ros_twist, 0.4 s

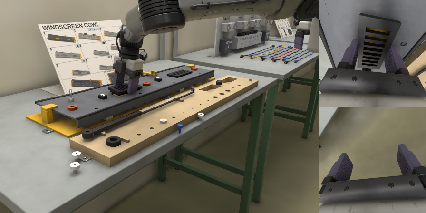R 431 -241 153, 0 0 -100, 0 -100 0, 94. L 424 600 48, 10 11 -99, -87 -48 -14, 56. Base. Camera -566 878 344, 87 -36 -34, -38 -93 2

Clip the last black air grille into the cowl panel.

right_twist: {linear: {x: 0.000, y: 0.000, z: 0.000}, angular: {x: 0.00, y: 0.00, z: 0.00}}
right_gripper: {position: 0.094}
left_twist: {linear: {x: -0.005, y: -0.001, z: -0.006}, angular: {x: -0.10, y: -0.01, z: 0.00}}
left_gripper: {position: 0.046}
cmd_vel: {linear: {x: 0.000, y: 0.000}, angular: {z: 0.000}}
